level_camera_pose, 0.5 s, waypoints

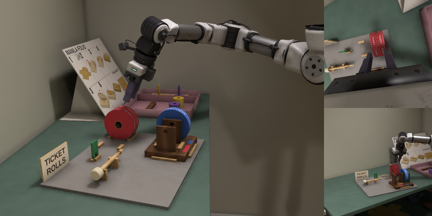R -106 276 1012, -38 92 13, 32 0 95, 33. Camera 429, -1 30 95, 100 2 0
R473569503462592513532500595033

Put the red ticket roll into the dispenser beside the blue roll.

R469569505461591513532500595071
